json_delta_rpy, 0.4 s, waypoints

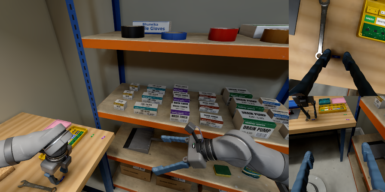R 438 -101 152, 39 74 -54, 91 -40 11, 124. L 461 319 31, 10 29 -95, 95 -32 0, 32. Camera 110 -8 602, 86 -8 -50, -9 -100 0

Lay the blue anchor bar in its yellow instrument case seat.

{"right": {"position": {"x": 0.0, "y": 0.0, "z": 0.1}}, "left": {"position": {"x": -0.5, "y": -1.2, "z": -18.4}, "rotation": {"roll": -0.1, "pitch": 0.1, "yaw": 0.5}, "grip": 0.21}}
